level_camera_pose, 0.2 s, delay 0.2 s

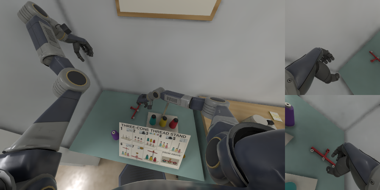R -3 686 430, 1 100 4, -93 -1 36, 22, tips 15 21 125, 15 73 125, 6 43 74, -10 41 65, -21 39 59. L -337 307 538, 3 100 -5, -41 -3 -91, 50, tips 15 -15 124, 21 -79 126, 4 -79 125, -12 -80 122, -27 -82 109. Base. Camera 823, 0 78 62, 100 0 0
R499672358501600504407499536022t500500500i500500500m500500500r500500500l500500500 L416577384503600495459497409050t500500500i500500500m500500500r500500500l500500500 B500500500

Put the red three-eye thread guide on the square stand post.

R486690361500600502408499540023m500501500r500500499
